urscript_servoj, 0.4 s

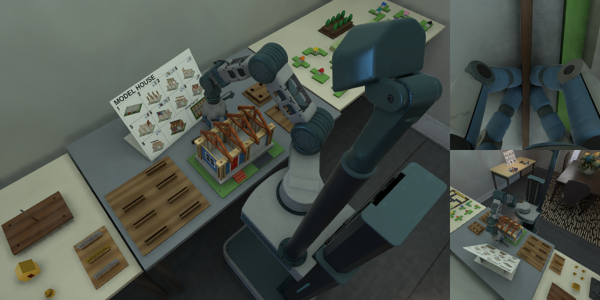R joints 52 -66 40 95 -3 50 -115, 547 -18 822, -10 1 -100, -67 74 7, 14, tips 0 -15 158, 18 0 158, 0 18 157, -15 0 157. Torso joints 573. Base. Camera -103 470 1819, 44 -36 -82, -64 -77 0
servoj([0.9004, -1.1557, 0.7066, 1.6597, -0.0476, 0.8688, -2.0158])
rq_move(233)
set_thumb([0.000, -0.015, 0.158])
set_index([0.018, 0.000, 0.158])
set_middle([0.000, 0.018, 0.157])
set_ring([-0.015, 0.000, 0.157])
set_torso([0.573])
set_base([0.000, 0.000, 0.0000])

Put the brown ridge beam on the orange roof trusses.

servoj([0.8968, -1.1507, 0.6474, 1.6603, -0.0515, 0.9269, -2.0125])
rq_move(254)
set_thumb([0.000, 0.000, 0.150])
set_index([-0.005, 0.000, 0.146])
set_middle([0.000, -0.003, 0.146])
set_ring([0.003, 0.000, 0.146])
set_base([0.000, 0.000, -0.0001])
